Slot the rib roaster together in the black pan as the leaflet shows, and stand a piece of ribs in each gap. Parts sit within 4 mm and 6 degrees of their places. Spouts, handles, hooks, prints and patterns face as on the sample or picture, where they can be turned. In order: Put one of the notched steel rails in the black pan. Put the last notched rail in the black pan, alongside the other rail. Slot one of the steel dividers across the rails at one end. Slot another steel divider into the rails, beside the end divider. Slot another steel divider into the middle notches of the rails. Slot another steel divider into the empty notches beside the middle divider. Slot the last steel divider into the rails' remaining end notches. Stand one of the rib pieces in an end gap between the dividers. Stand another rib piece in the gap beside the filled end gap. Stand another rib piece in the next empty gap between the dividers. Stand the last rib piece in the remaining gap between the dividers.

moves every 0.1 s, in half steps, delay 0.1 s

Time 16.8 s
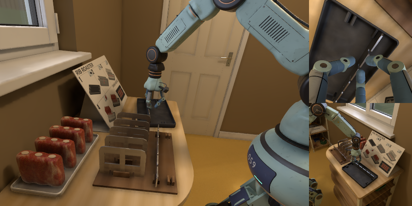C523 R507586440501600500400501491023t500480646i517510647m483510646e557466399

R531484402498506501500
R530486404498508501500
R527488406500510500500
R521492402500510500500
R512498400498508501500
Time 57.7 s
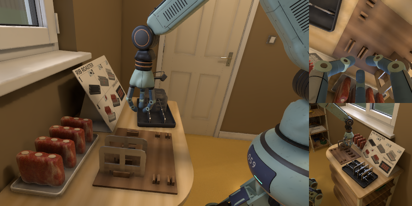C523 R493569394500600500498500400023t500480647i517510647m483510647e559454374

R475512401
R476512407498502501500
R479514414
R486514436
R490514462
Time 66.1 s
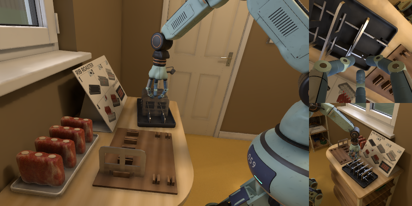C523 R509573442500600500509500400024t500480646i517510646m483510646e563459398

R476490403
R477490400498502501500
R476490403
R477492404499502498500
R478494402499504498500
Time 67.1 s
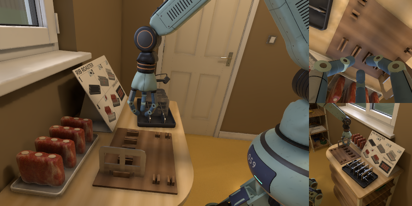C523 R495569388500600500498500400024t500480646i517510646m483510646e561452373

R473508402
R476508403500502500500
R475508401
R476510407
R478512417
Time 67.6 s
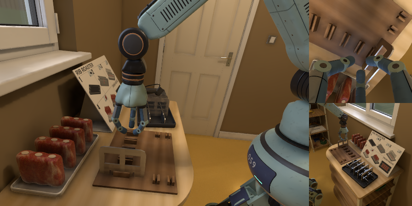C523 R488572360500600500497500400024t500480646i517510646m483510646e557455361

R484512437498502501500
R490512462
R496510482
hold
hold
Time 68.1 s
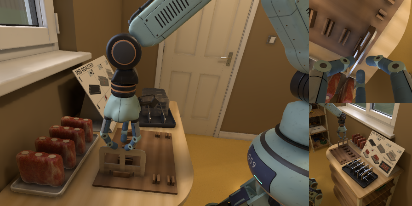C523 R485575348500600500496500400024t500480646i517510646m483510646e553459355

hold
R498510501
R498520501500498500500t500505500i496497500m503498500
R498526501
R501528502m503498500
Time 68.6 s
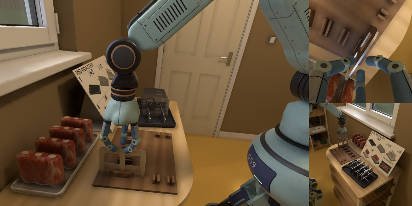C523 R484577348500600500496500400021t500482646i516509647m484509646e552460355

R501528502t500505500i496497500m504498500
R500522500t500505500i496498500m504498500
R499512498i496498500m504498500
Rt500505500i495498500m504497500
Rt500499500i495497500m504497500
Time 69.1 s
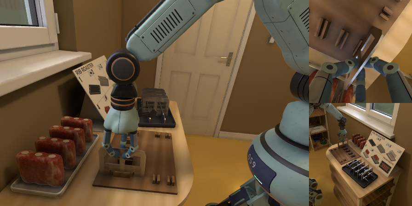C523 R485583348500600500496500400008t500488647i510506647m489507646e549463355

Rt500499500i500499500m504497500
Rm505497499
Rm505497499
Rt500507496i491494495m507495495
Rt500518490i477487485m519488486
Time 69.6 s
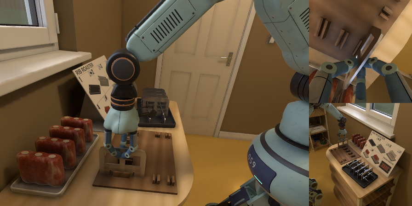C523 R485583348500600500496500400005t500487647i509505647m494504647e549463355

Rt500528482i467481472m528482473
R500496500t500528481i467481469m531482469
R500484500
R501470502m530482470
R501464502
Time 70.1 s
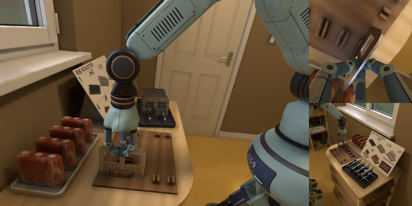C523 R485581348500600500496500400000t500490646i505503645m495503645e550462355

R502466508
R508474525
R516480546
R526484570
R530486588500498500500
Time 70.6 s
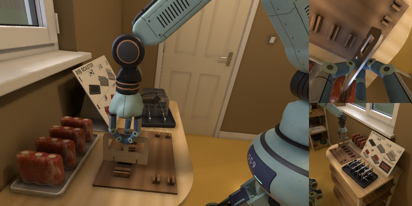C523 R487574356500600499496499400000t500490646i505504645m495503645e554457358

R531488594
R532488596502498499500
R534488595502496499500
R533488593500494500500
R529490589500490500500
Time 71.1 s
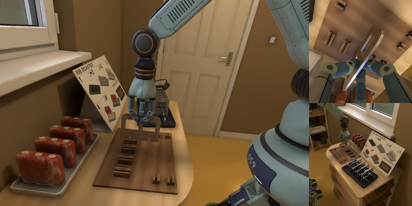C523 R497571382499600499499499400000t500490646i505503645m495503645e560452369

R524492584502486499500
R525492586502490499500
R527490594502494499500
R527490598502496499500
R528492600
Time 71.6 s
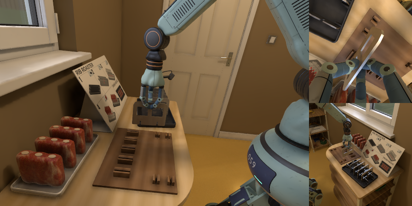C523 R504569407500600499508499400000t500490646i505503645m495503645e564450379

R525492599500498500500
R526492597500498500500
R524496589502498499500
R521500572
R513502549
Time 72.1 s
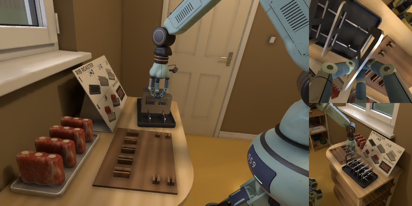C523 R511568432500600499510499401000t500490646i505503645m495503645e566453390

R505506524
R503504510
hold
R500498500
hold
hold
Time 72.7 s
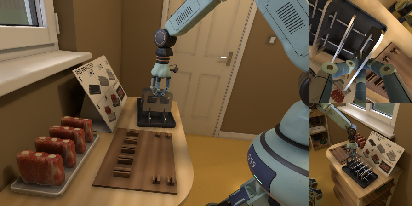C523 R513569438500600499510499401000t500490646i505503645m495503645e566454394

hold
R499506498
R499514498
R499520498
R499524498
R500524500
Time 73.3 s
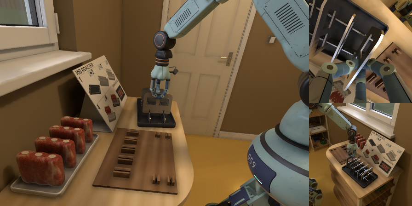C523 R512572437500600499510499401000t500490646i505503645m495503645e565456394

R500524500
R500524500
R500524500
R499522498
R499520498
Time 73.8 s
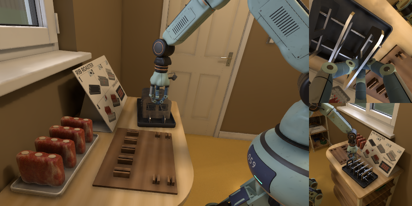C523 R512579437500600499510499401000t500490646i505503645m495503645e562459396

R500512500
hold
Rt500526482
hold
R500502500t500520487i475485479m524485479
Rt500507496i491494494m509495494
R500502500499498498500t500499500i501500500m499500500
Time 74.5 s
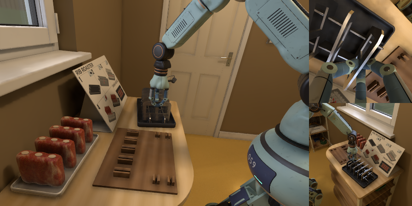C523 R512582437500600500510500401000t500490646i505504645m495504645e561460397

Rt500497500i503502500m498502500
R500502500500500500500t500496500i504502500m496502500
Rt500491500i509505500m491505500
Rt500490501m491505501
Rt500496501i507504501m492504501
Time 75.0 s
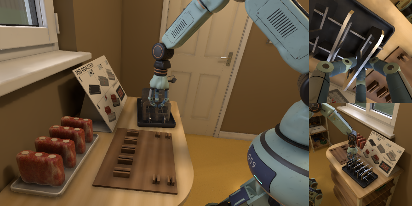C523 R512582437500600499511499401014t500482646i512507646m489507645e561461397

hold
Rt500502500
R500496500i501500500
R500484500i501500500m499500500
R500470500
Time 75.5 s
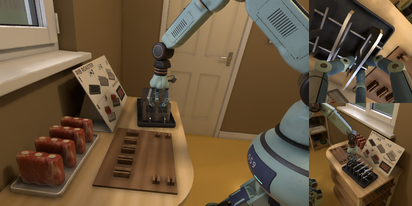C523 R512582437500600499511499401023t500480647i517510646m483510646e561461397

R500464500
R498466496t500494500i505503500m495503500
R485474483t500482500i516509500m484509500
R470484463
R455488442
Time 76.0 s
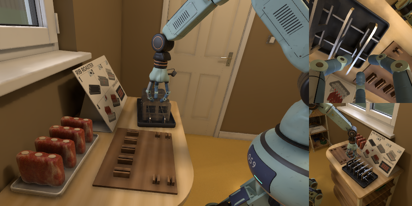C523 R510573435500600499511499401043t500470647i525514647m475514647e563457394

R444488428501502502500m495503500
R437488420500502504500
R436488418500502504500
R437490420500502504500
R436492416500502504500
